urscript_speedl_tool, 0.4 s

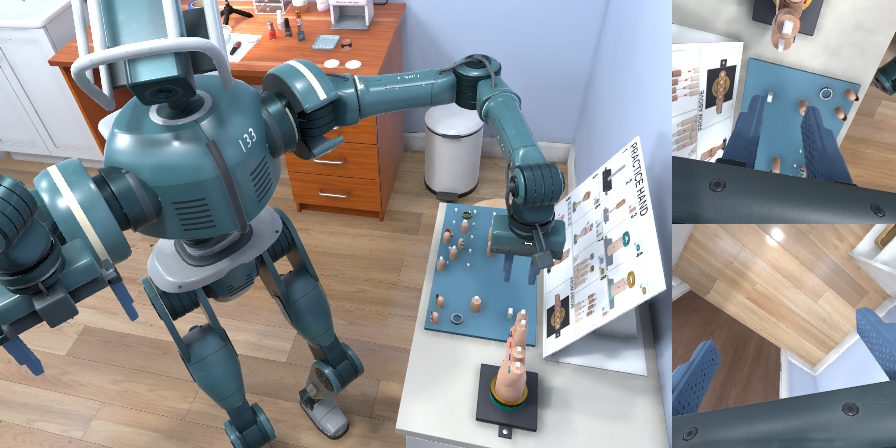R -366 546 390, 0 100 0, 81 0 59, 110. L 242 779 629, 0 100 -1, -97 1 24, 30. Base. Camera 1036, -7 70 71, 99 10 0

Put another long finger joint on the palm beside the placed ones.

speedl(in_tool([0.000, 0.000, 0.000, 0.00, 0.00, 0.00]), a=5) # right
rq_move(0) # right
speedl(in_tool([-0.214, 0.029, 0.085, 0.00, 0.00, 0.00]), a=5) # left
rq_move(184) # left
set_base([0.000, 0.000, 0.000])
